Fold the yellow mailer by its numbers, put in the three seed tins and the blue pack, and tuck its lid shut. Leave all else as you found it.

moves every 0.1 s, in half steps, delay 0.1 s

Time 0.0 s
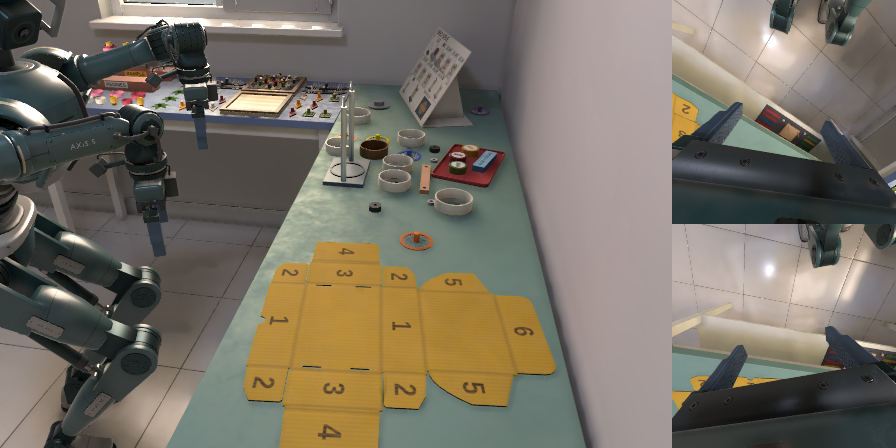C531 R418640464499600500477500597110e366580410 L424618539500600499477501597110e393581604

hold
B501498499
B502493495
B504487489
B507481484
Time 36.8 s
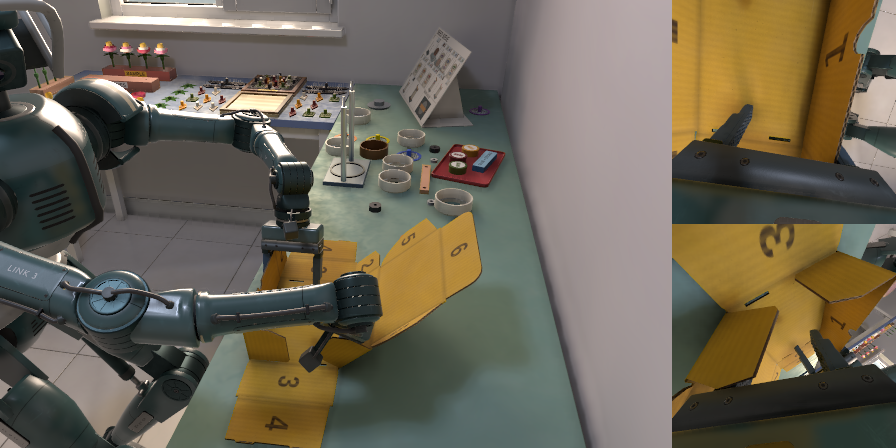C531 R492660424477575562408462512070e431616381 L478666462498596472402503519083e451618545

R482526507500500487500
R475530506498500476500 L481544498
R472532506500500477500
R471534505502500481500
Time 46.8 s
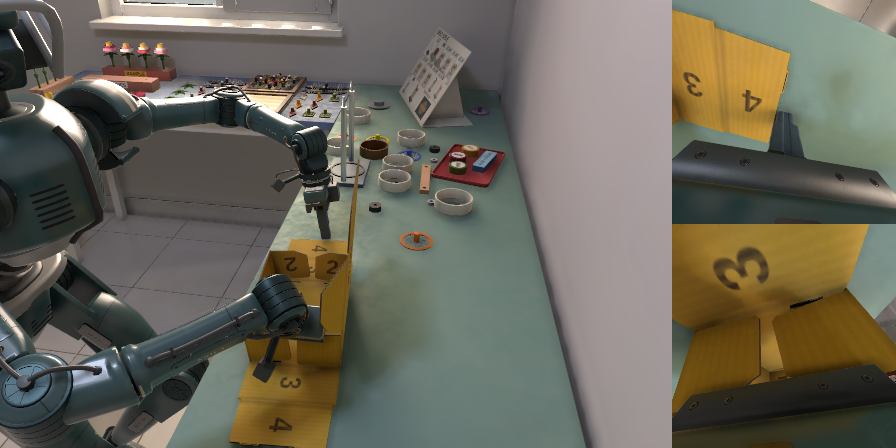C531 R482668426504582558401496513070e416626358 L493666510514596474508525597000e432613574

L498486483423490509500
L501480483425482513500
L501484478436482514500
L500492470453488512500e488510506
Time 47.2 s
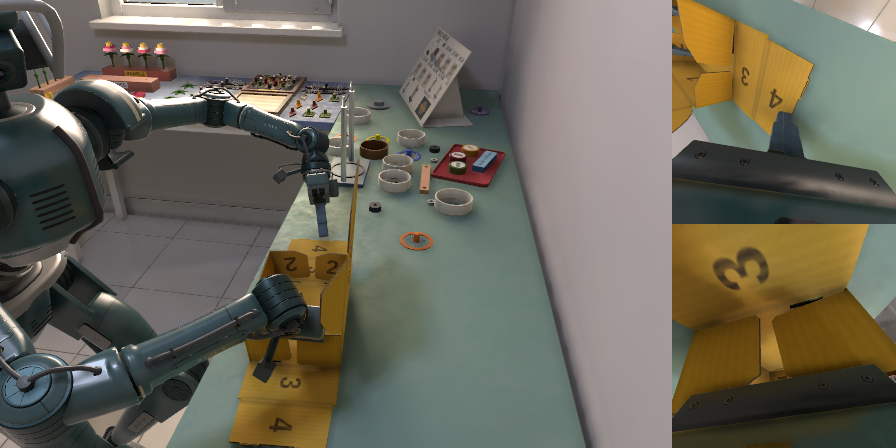C531 R482668426504582558401496513070e415626358 L492663506512573433498567574000e423615580

L498502460475496506500e504508495
L499504459493498500500
L501482473504500485500
L504454488511500473500
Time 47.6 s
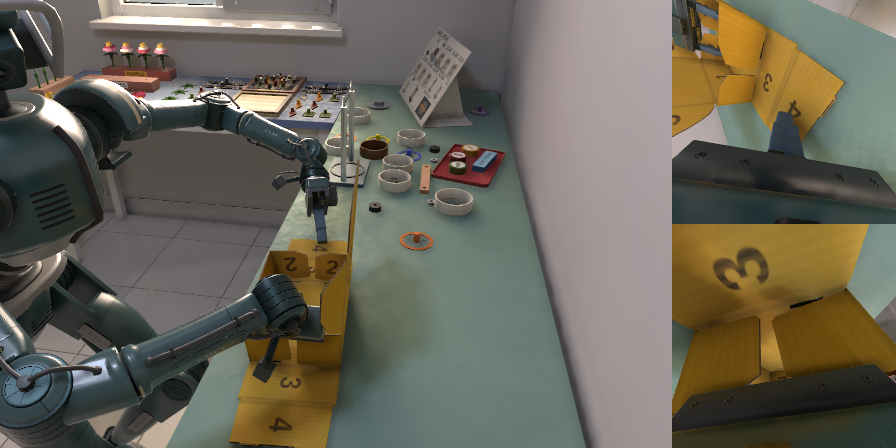C531 R482668426504582558401496513070e415626358 L492661498516562423497578563000e422617580

L504434478519494472500
L502428458526490480510
L499434446524490485509
L497446442523490487522
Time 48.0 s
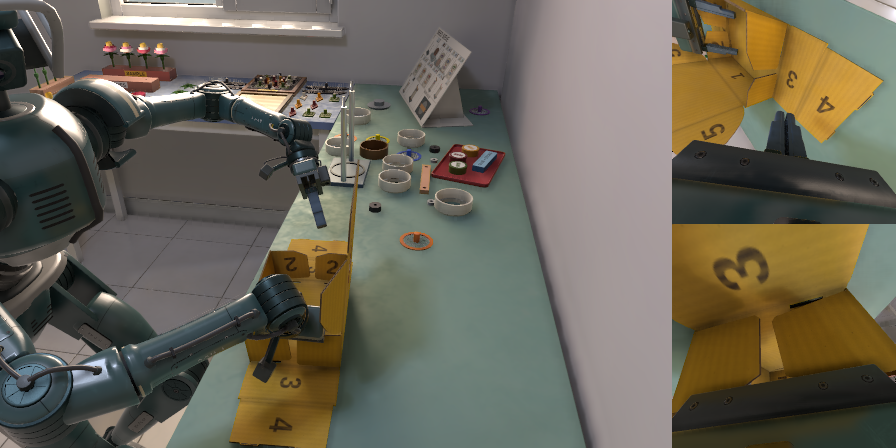C531 R482668426504582558401496513070e416626358 L492646491531570436505566575009e425611580

L498460440519490489500
L499472439514492488532
L498486438510494490500
L497496442509494492528
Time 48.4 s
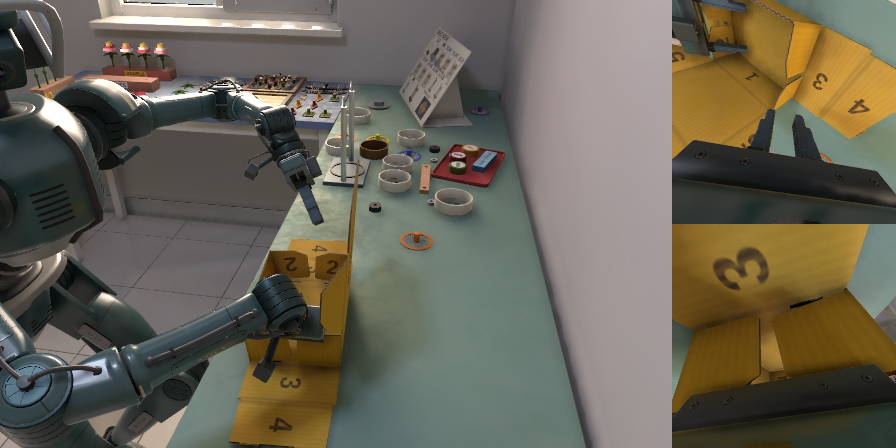C531 R482668426504582558401496513070e416626358 L491639478541574447506557582035e435609572

L498510450509496492500
L498522460509496492524
L497534468508498496500
L498540473506500499520
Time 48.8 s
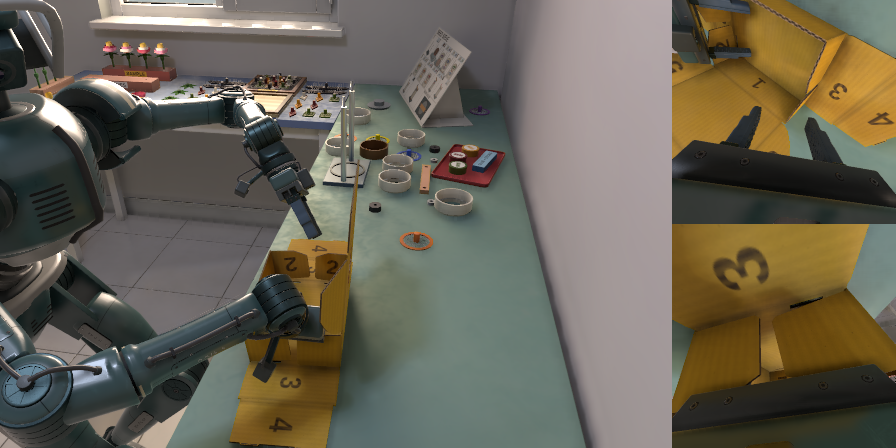C531 R482668426504582558401496513070e416626358 L490641469547574452506551586067e440611566

L500544477504500501500
L499542482504500501511
L499536482510500500500
L501532483517502498489
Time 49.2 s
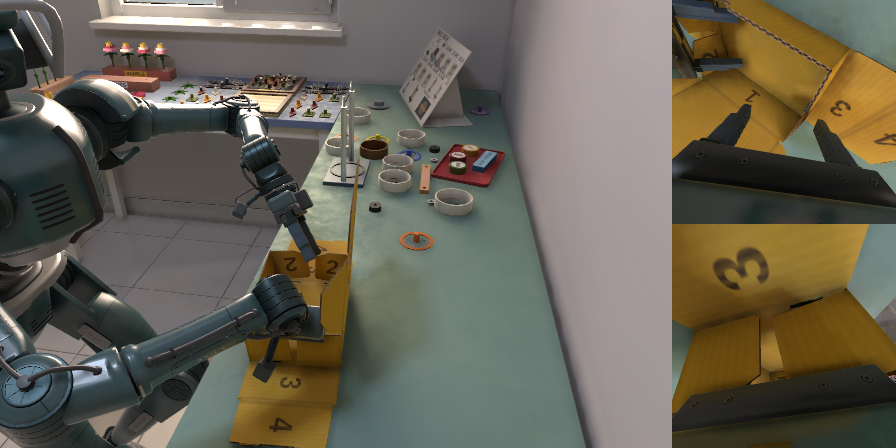C531 R482668426504582558401496513070e415626358 L489651464547577456506546588088e444615559

L500532490525502497500
L500532497527500498485
L503520500517500498500
hold
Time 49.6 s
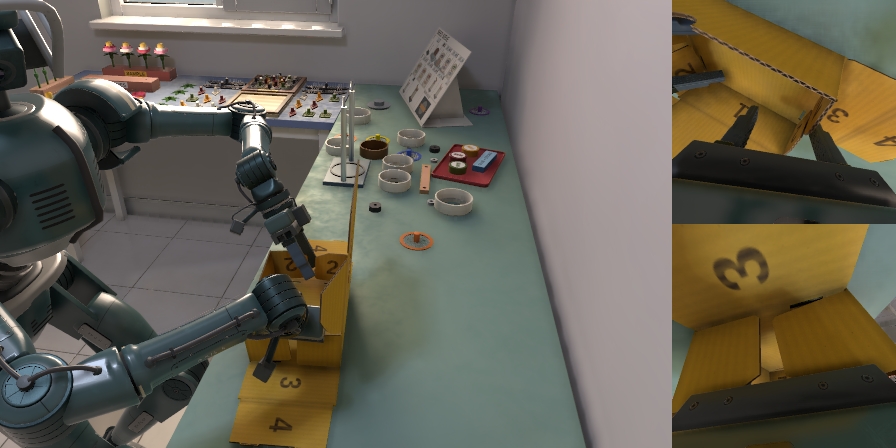C531 R482668426504582558401496513070e416626358 L489656463548582469508531595069e448615552

L503502500502500501500
hold
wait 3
L503504500
L501506498
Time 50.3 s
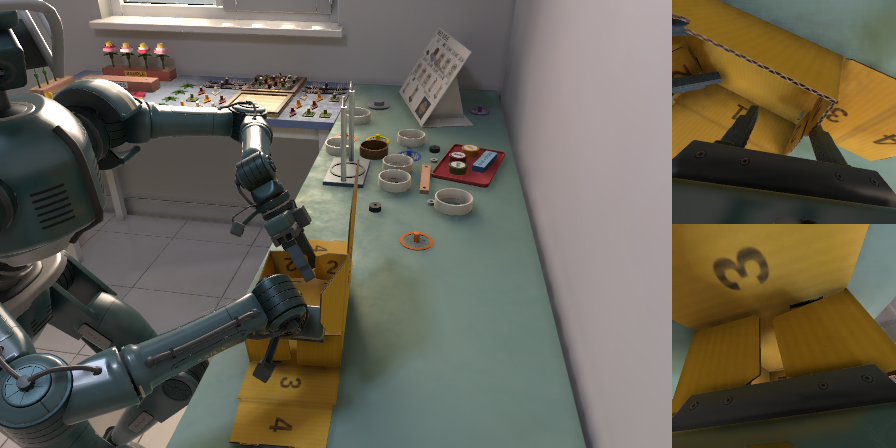C531 R482668426504582558401496513070e415626358 L489656463548582470507531595069e448615552

hold
hold
hold
L503470500
L504440505502500501460
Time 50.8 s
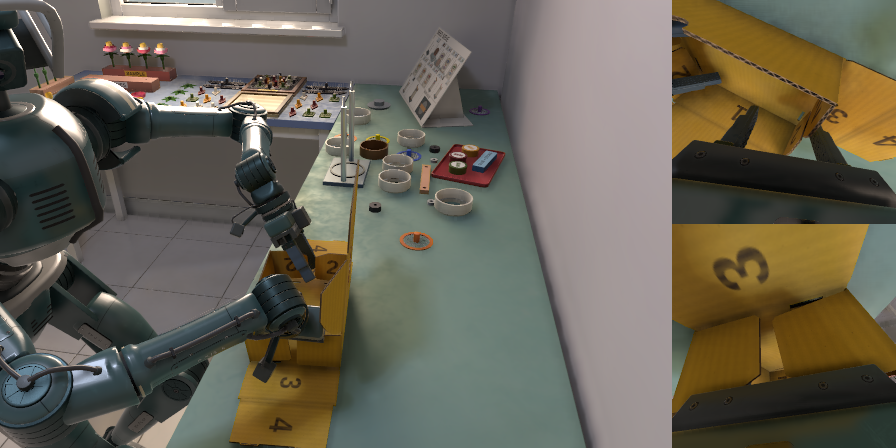C531 R482668426504582558401496513070e415626358 L489656463548582470507531595069e449614552

L510448540502502507460
L513476578503504512460
L517490596505504514460
L517490596505504514460
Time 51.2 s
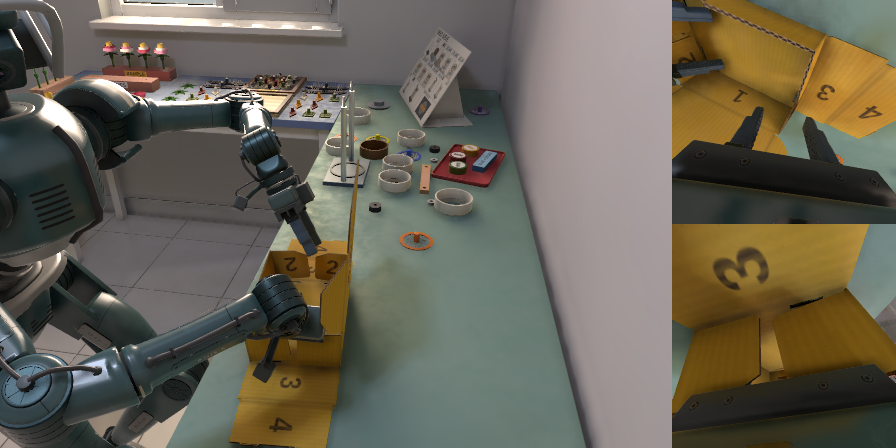C531 R482668426504582558401496513070e415626358 L490646474543585470508529595047e443608562

L517490596505506514460
L516492598505506514467
L516500598511504516500e466482537
L516516593518504516500
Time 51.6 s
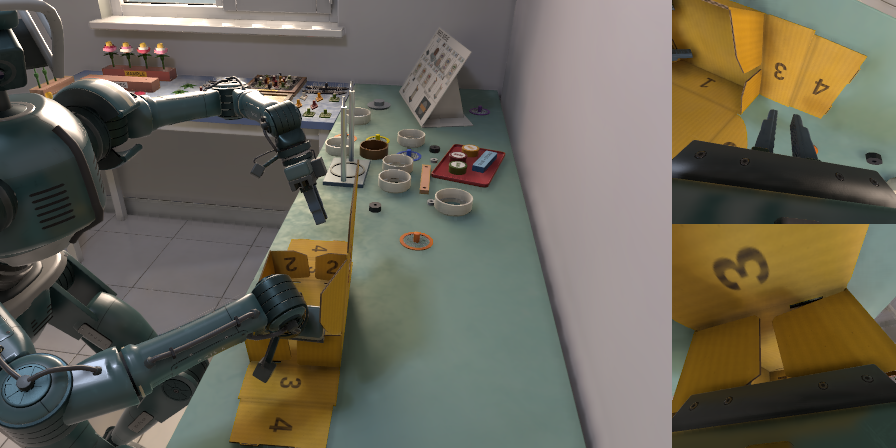C531 R482668426505581558401496513070e415626358 L493644496533590472509527596011e434605573

L514548577531504519500
L509578557541504519500
L504584534535502514500
L502572517520500507500
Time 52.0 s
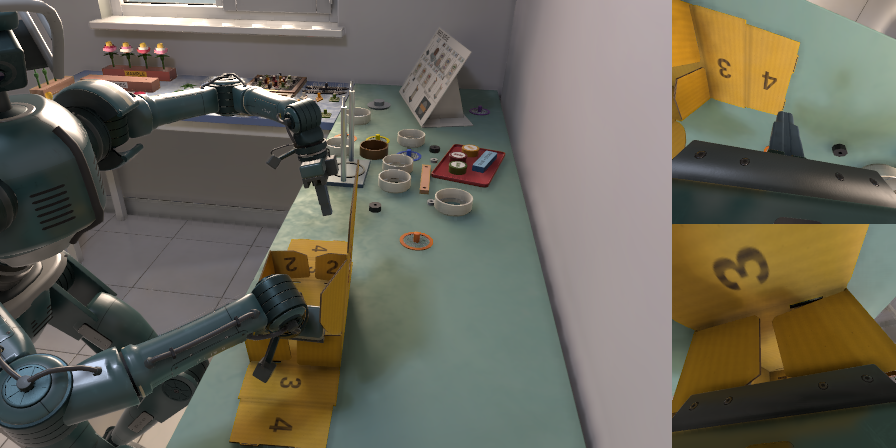C531 R483668426504581558401496513070e416626358 L495655511519598493510505599000e437607570

L504554505
L503538500502500501500
L501528498
L503522500
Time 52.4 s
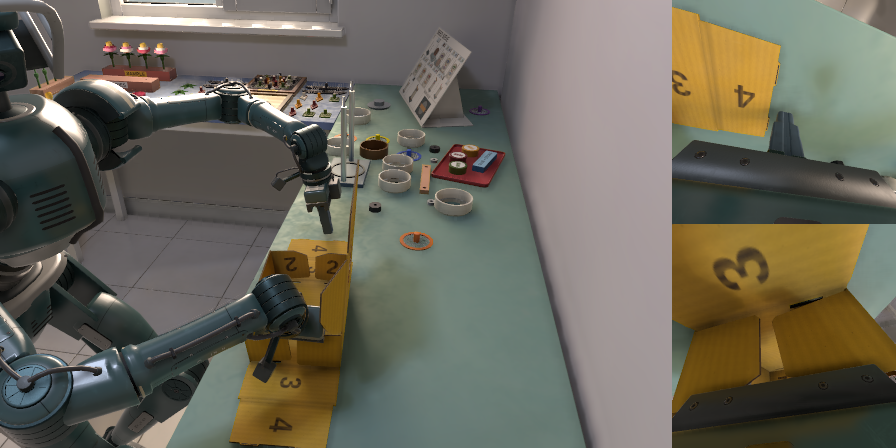C531 R483668426504582558401496513070e416626358 L495666513517599498509500600000e437610569

L503512500
hold
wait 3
L502506491
L499504484
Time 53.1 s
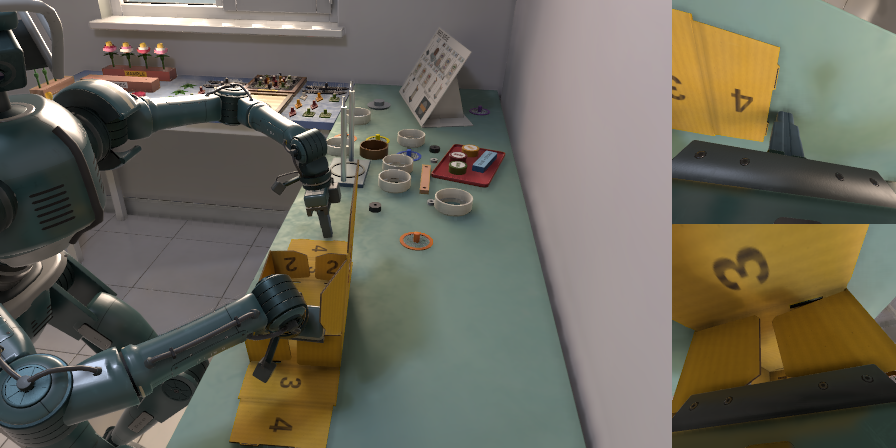C531 R483668426504581558401496513070e416626358 L495667513517599498509500600000e437610569

L498504476
L498504476497500500500
L501502483479500501500
L503498490459500504500
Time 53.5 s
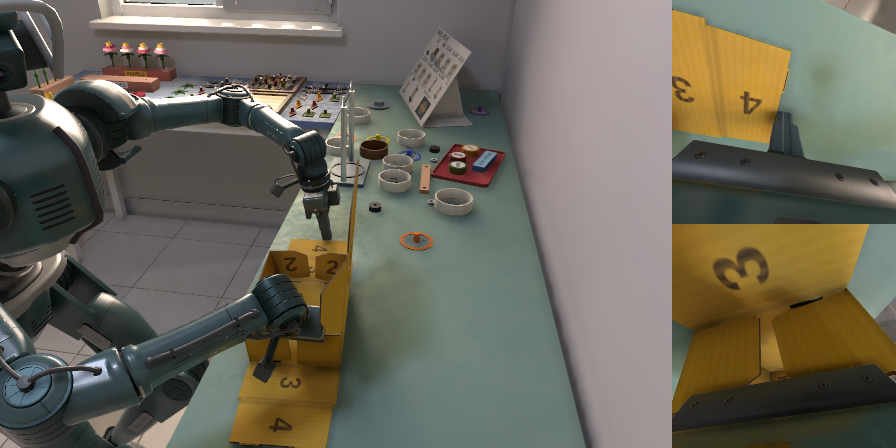C531 R483668426504581558401496513070e416626358 L494667510517598499509500600000e438610568

L501490488441500505500
L501482488431498505500
L501476486424492507500
L501474483426486511500
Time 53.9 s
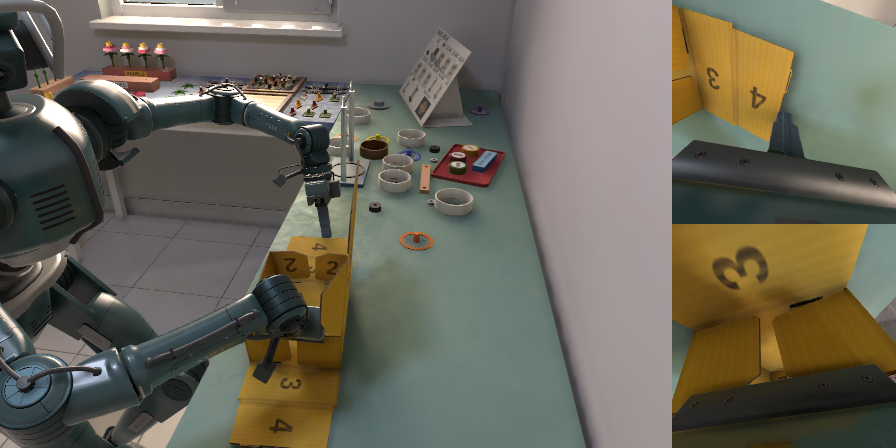C531 R483668426504582558401496513070e415626358 L494664508514588454507545589000e426613579

L501482473437486512500e472512516
L499492462451490511500
L497504452472494506500
L499504456492498501500
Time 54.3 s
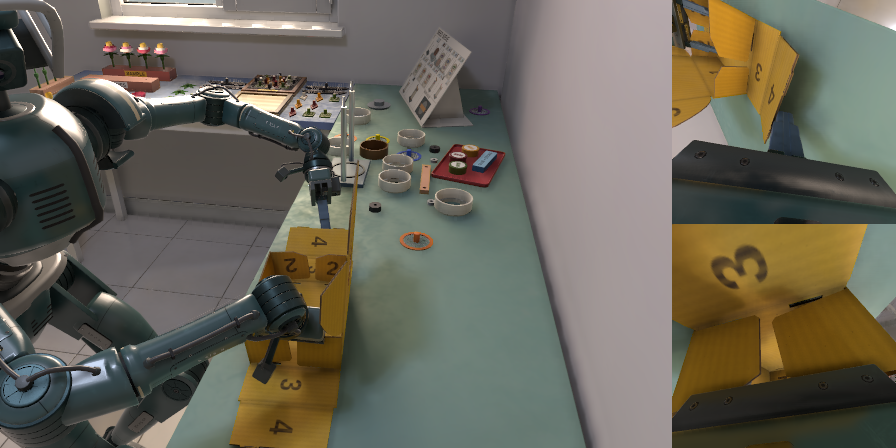C531 R483668425505582558401496513070e415626357 L494661503514563424496577563000e423616580

L501480473504500485500
L502456484511500473500
L500436474518494473500
L499426456523488477510
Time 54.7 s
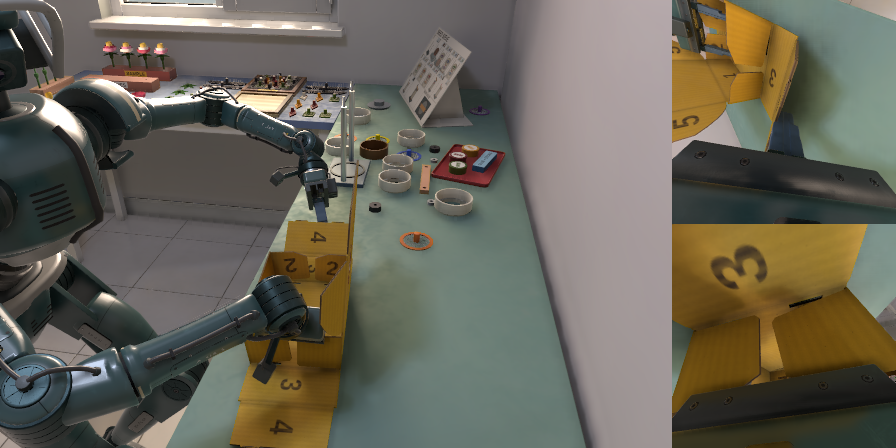C531 R483668425504582558401496513070e415626357 L493656498520563425503576565000e422614581

L497430442523488483509
L496442439521490486523
L496458439518492486500
L496468439514492488530
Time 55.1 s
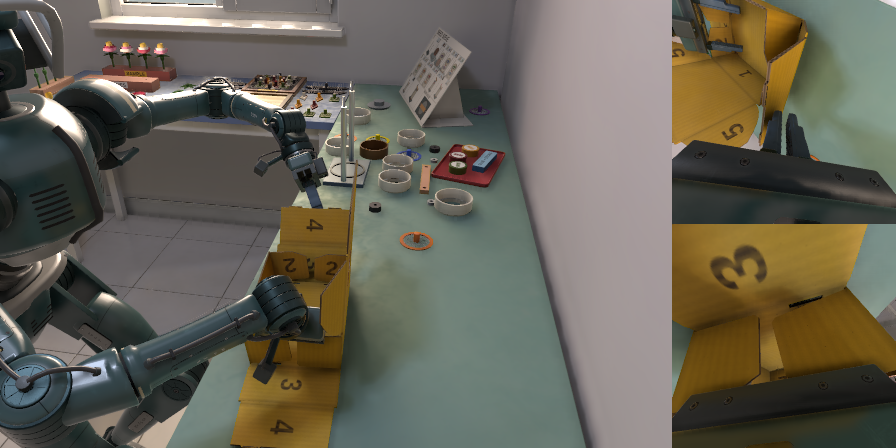C531 R483668425504581558401496513070e415626358 L492642487535571439507563577010e427609578

L496482439510492490500
L497494442507494490526
L498510450509496492500e534500466
L498522460509496492523e530500465
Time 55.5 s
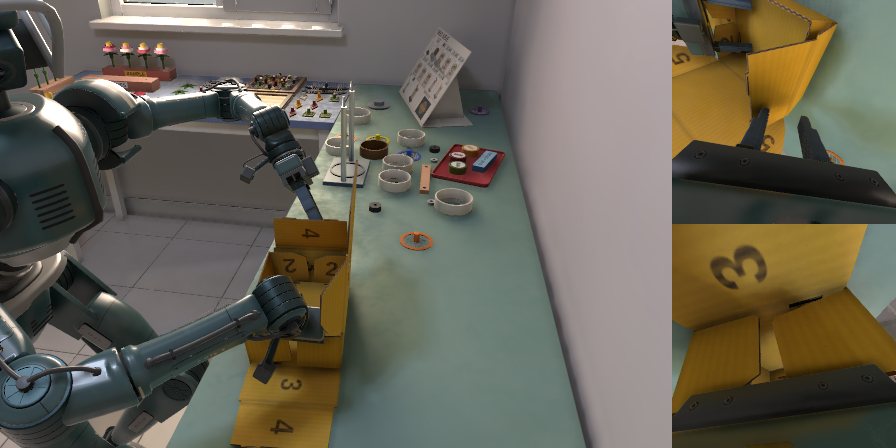C531 R483668425504581558401496513070e415626358 L491637473546573449508554584050e439608568

L497534468506498495500
L498540470506500499519
L498544476
L500542480504502501510
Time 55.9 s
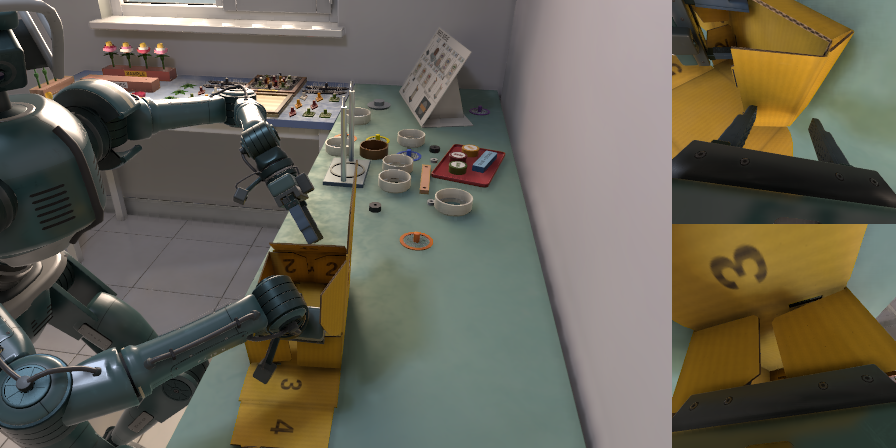C531 R483668425504581558401496513070e415626358 L491644466549573453508550586081e443611562

L501538483513502500500
L501534483518500499489
L500534490524500498500
L501534498527500498483
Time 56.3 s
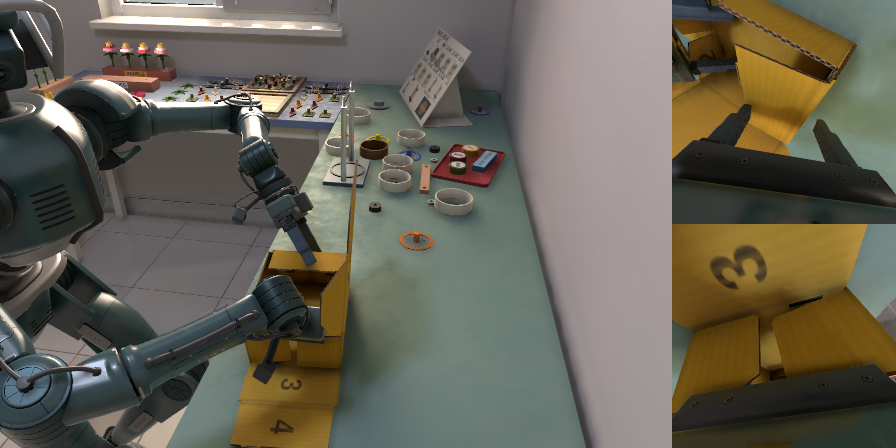C531 R483668425504581558401496513070e415626358 L490650463550576459508543590087e446612557

L502524501518500499500
L503510502507500500500
hold
hold
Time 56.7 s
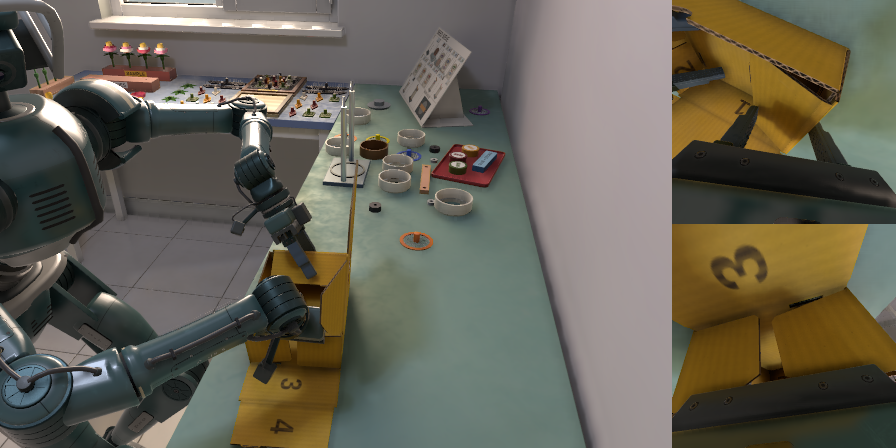C531 R483668426504581558401496513070e416626358 L490654462551580469509531595070e449612552

hold
L503514502516500499500
L506526505527500498493
L507528508530500498500
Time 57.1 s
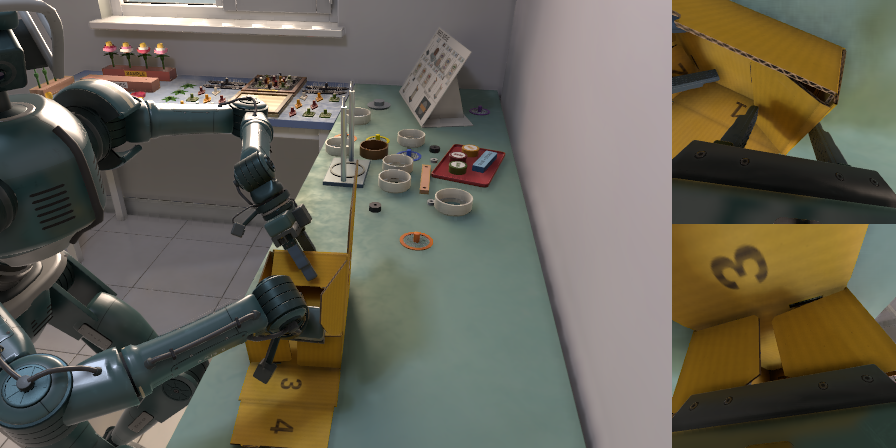C531 R483668426504581558401496512070e416626358 L490657463551583477509522597070e450611549

L505526514531500496500
L505524516535500497493
L505526516537500498500
L505516516532500497493
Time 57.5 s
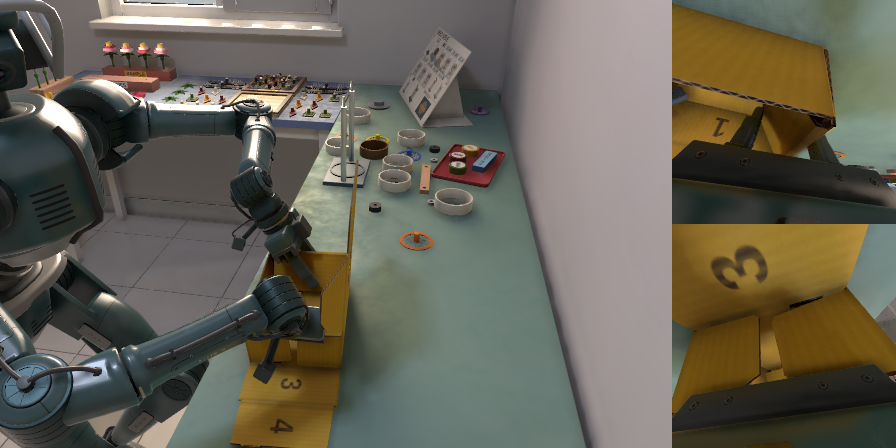C531 R483668426504581558401496513070e415626358 L491662466553585498509497600056e454610541

L505504514522500497500
L504500511510500500493
L504502505499500502500
L505502504490498503493
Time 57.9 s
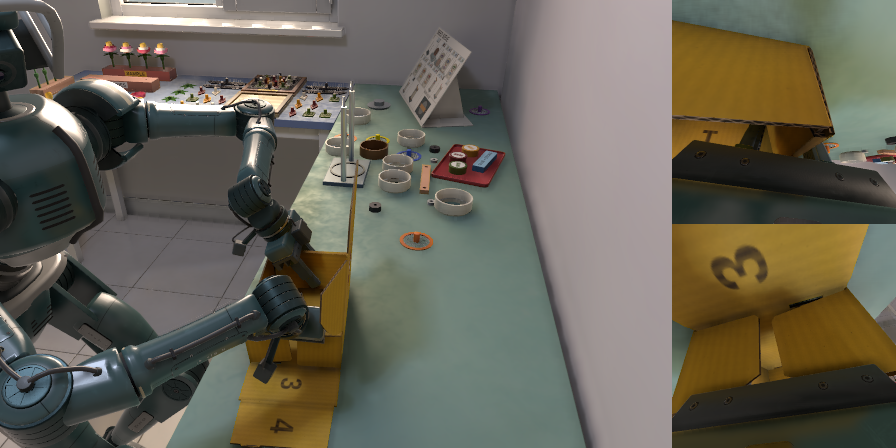C531 R483668426504581558401496513070e416626358 L491662468554584505509488599043e455609539

L503502502486498502500
L503500502486500502493
L502500501489500501500
L503504502492500501493
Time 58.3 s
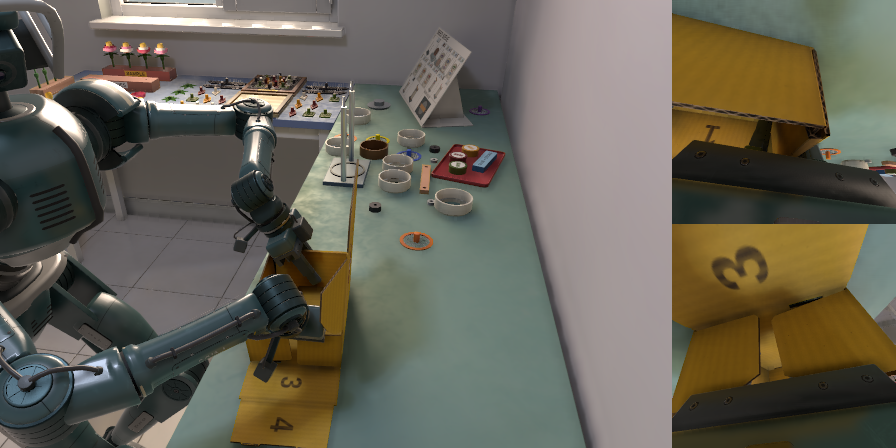C531 R483668426504581558401496513070e416626358 L491662468553585498509497599029e453610542

L503508500494500501500
L502506501494498501493
L503504500494498501500
L502504497494500501493
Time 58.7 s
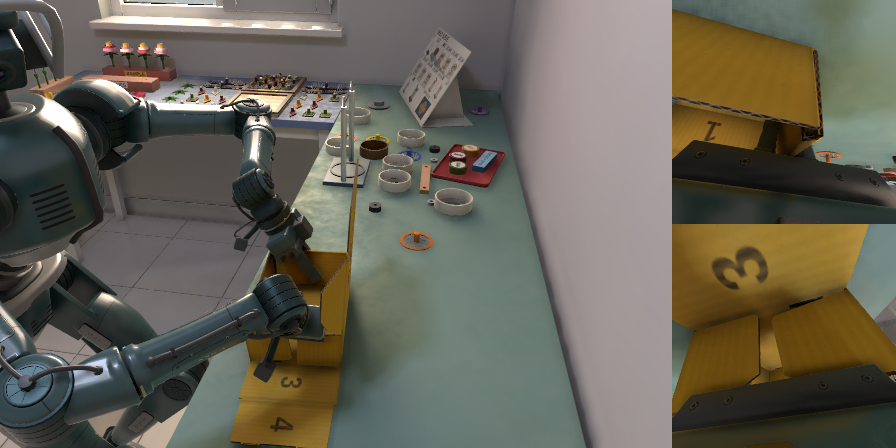C531 R483668426504581558401496512070e416626358 L491662468553585494509502600016e452611545

L502504494494500501500
L499504492496500502496
L499504492496502502500
L500504490494502501497
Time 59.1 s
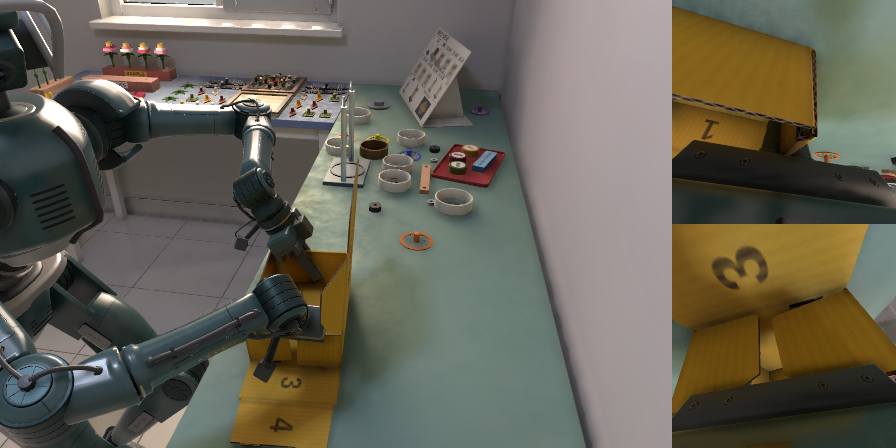C531 R483668426504581558401496513070e416626358 L491662469553585494508502600009e452611545

L500504490492502501497
hold
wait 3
L499512494497502500500
L500522497502502501500
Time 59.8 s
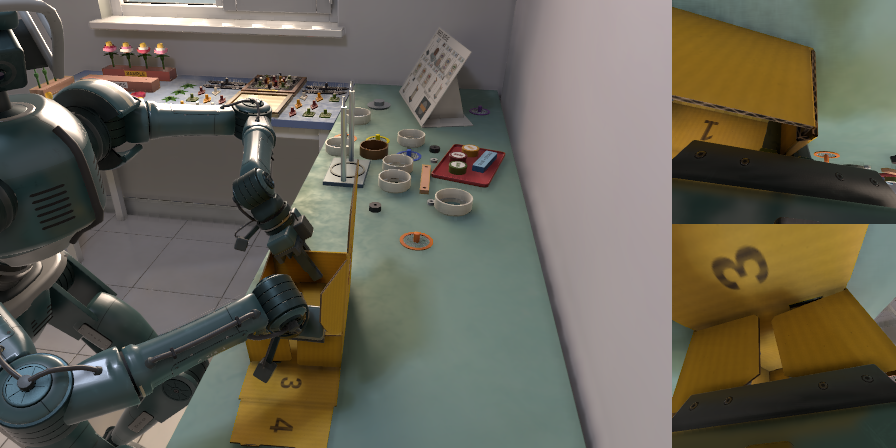C531 R483668426504581558401496513070e416626358 L491662469553585495508501600009e452611544

L500530497502502501500
L500536497
L500538497499502502497
L500540497499502502505
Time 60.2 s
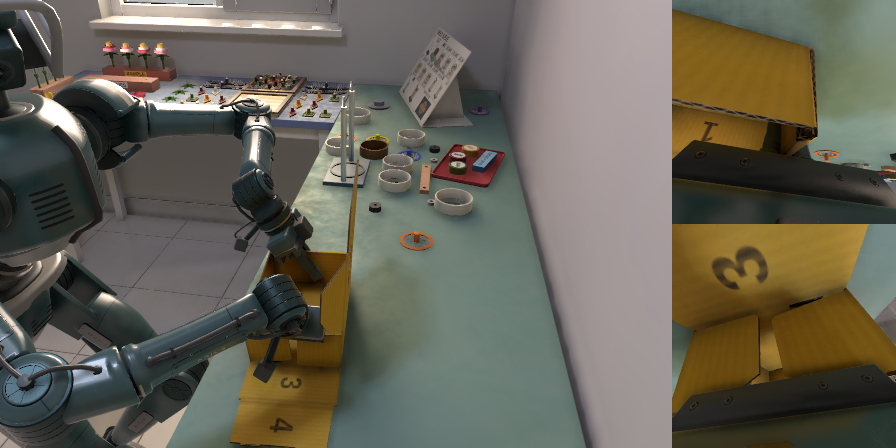C531 R483668426504581558401496513070e416626358 L491662469553585496508500600009e452611544

L500544497
hold
L504532501
L504532501
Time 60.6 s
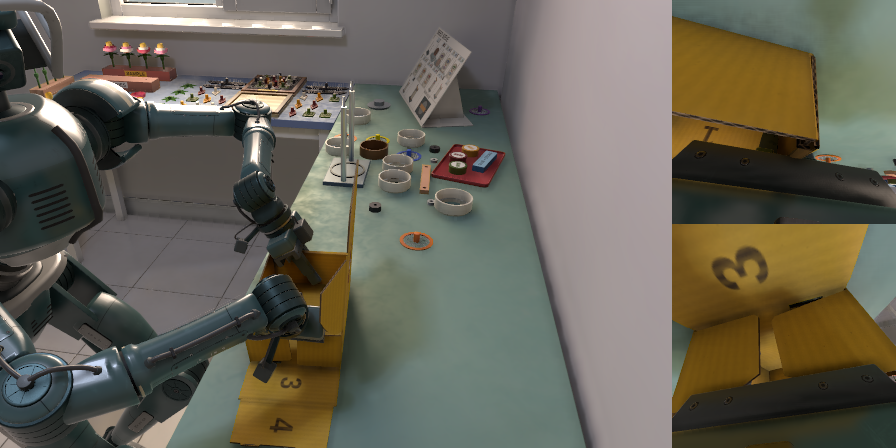C531 R483668426504581558401496513070e416626358 L491664468551586495509501600014e452611544

hold
hold
R497504498502496507500 L504528501501500496495
R496474495502492507460 L506526502
R495434486503494500460 L506526499501502496497
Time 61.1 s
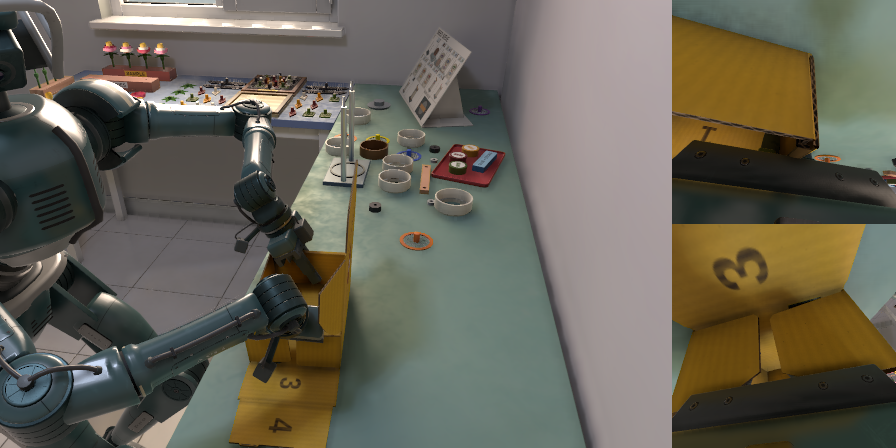C531 R482667425502582558401495511070e416626358 L491664468551586495509500600010e452611544

R492406474502500494460
R494410465502516494460 L502526501499500494497
R498428466502534497460e470466457
R505458471504548501460e466474459
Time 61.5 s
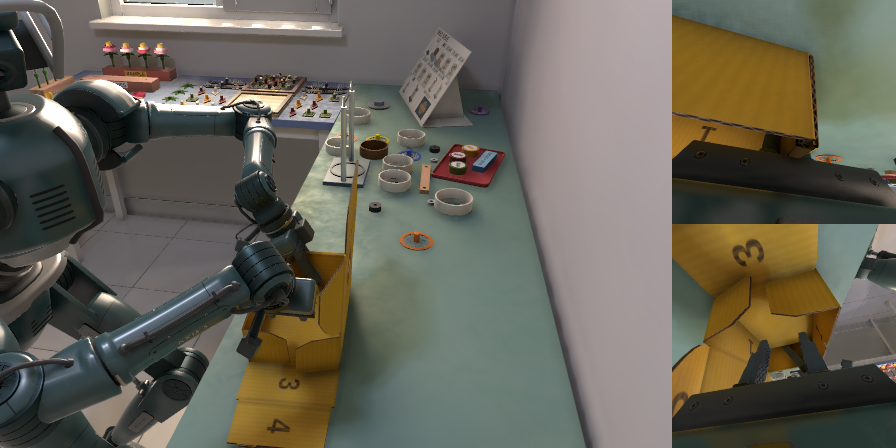C531 R480647419512581558402499522032e412618350 L491664468551586495509500600009e452611544

R511484476508556506500e467488467
R514496478510560507500e470496474
R513498480507562508500e473498479
R511496479507562508500
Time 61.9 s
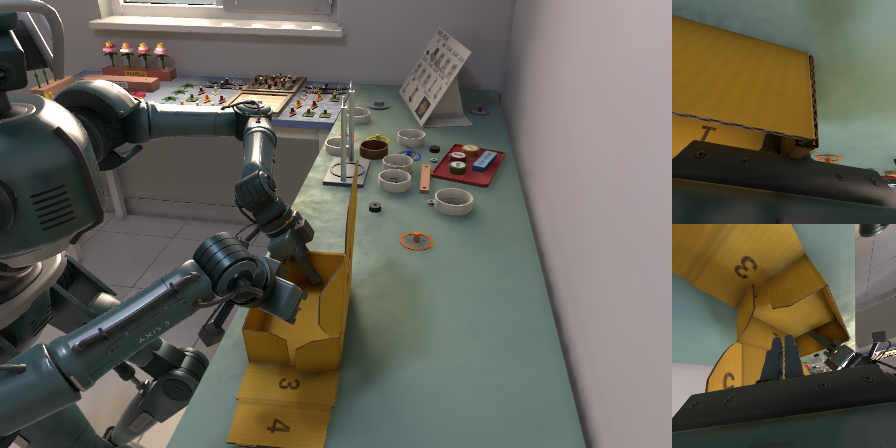C531 R482644414533579552422493562000e405616344 L491664468551586495509500600009e452611544

R513496477508562506500
R514496478508562506500
R514496478508562506500
R513494480508562506500
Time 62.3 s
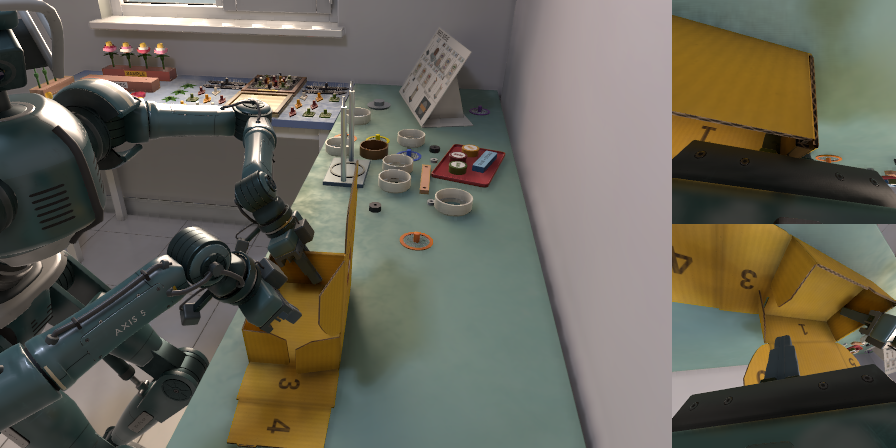C531 R485642409551578536458486590000e402615342 L491664468551586495509500600009e452611544

R511496479507562508500
R513496480507562508500
R513496480508558506500
R508498486505536504500
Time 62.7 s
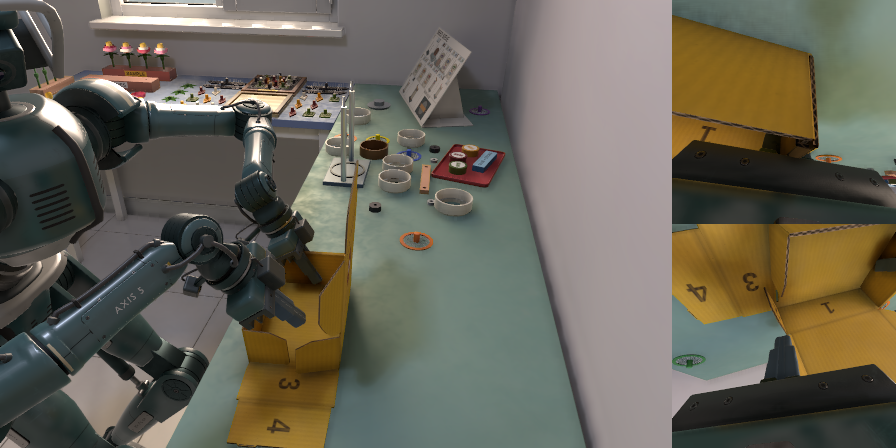C531 R487641405558580517498481598000e404614343 L491664468551586495509500600009e452611544

R504502495502512501500
R503502500502502501500
hold
R503502500500500500500
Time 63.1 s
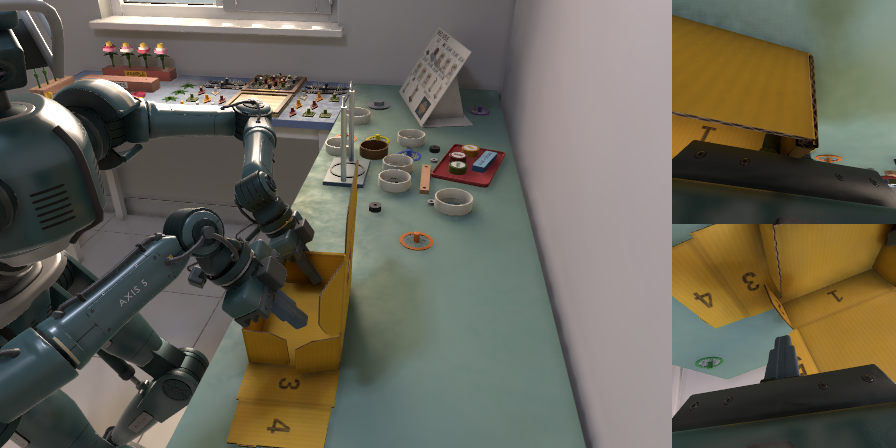C531 R487640404559580512509479597000e406614344 L491664468551586495509500600009e452611544

hold
hold
R518502496
R536502492500504503500e515490509
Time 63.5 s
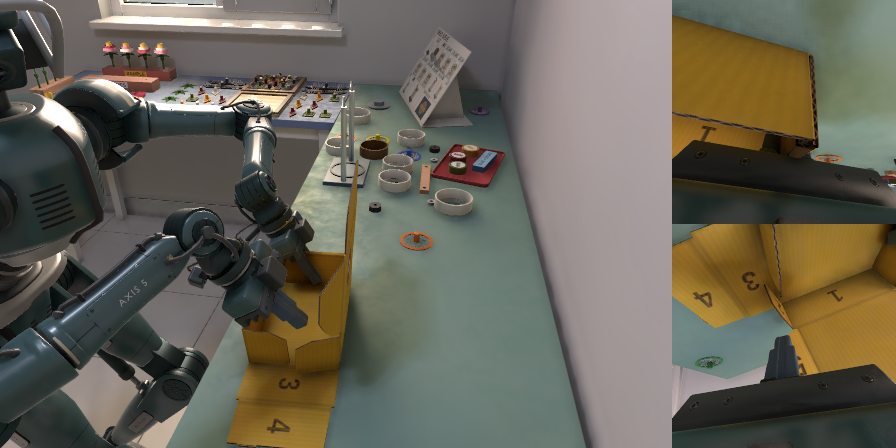C531 R489641403559580511509479597000e407614345 L491664468551586495509500600009e452611544

R541500489
R539500485500502500500
R541502483
R538502486
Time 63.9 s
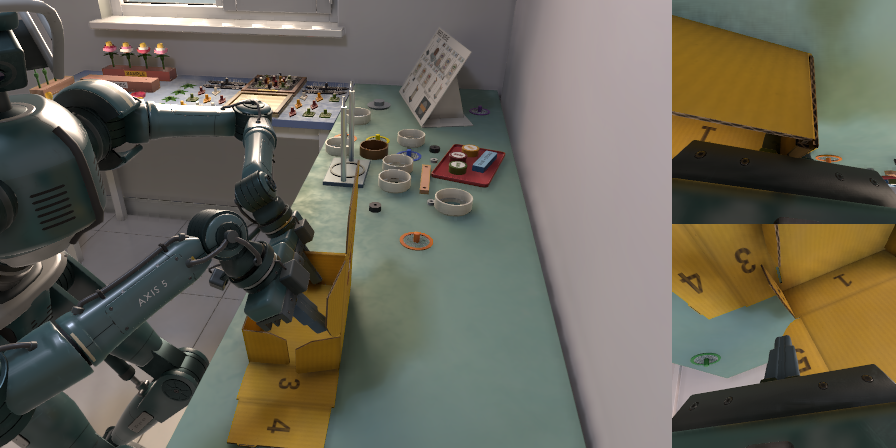C531 R497641400558580511511479597000e410613347 L491664468551586495509500600009e452611544

R525502491
R510502497
hold
hold
hold
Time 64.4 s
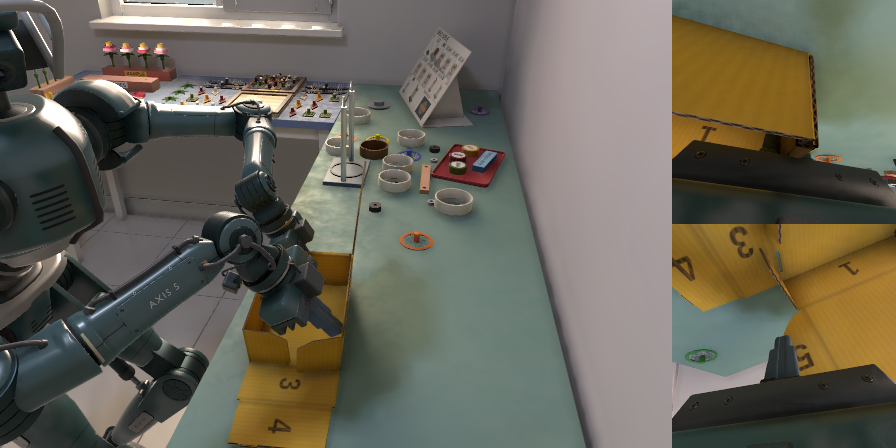C531 R500640399559580510511479597000e411613348 L491664468551586495509500600009e452611544

R508504499
R516504499
R517504501
R517504501
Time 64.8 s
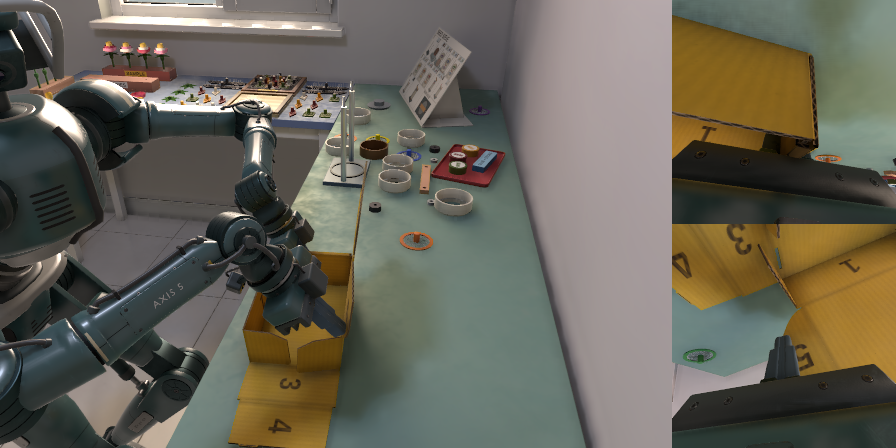C531 R502641399559580510511479597000e412613349 L491664468551586495509500600009e452611544

hold
R506502499
hold
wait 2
R510502500
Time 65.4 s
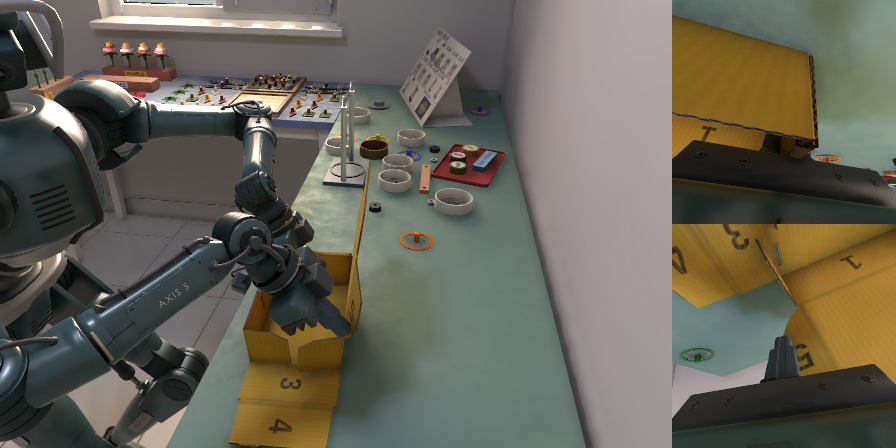C531 R503641399559580510511479597000e413613350 L491664468551586495509500600009e452611544

R514502501
R516504502
R514504501
R510502500
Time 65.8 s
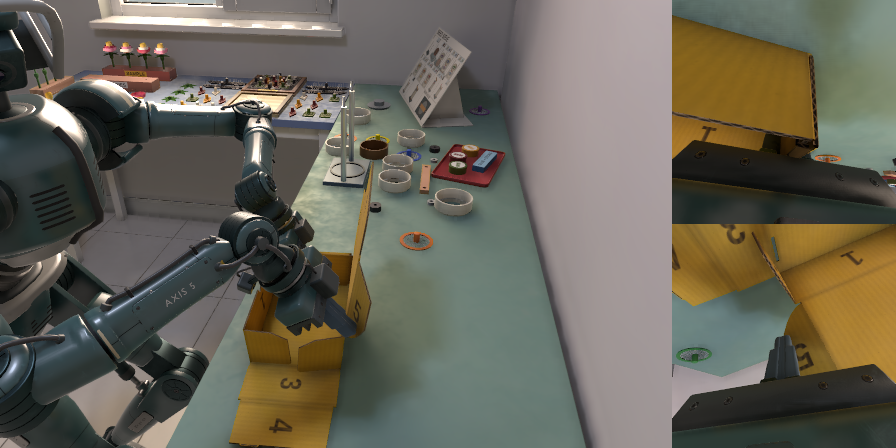C531 R505641399559580510511479597000e414613351 L491664468551586495509500600009e452611544

hold
hold
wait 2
R458504493500498503500
R414506484500496507500
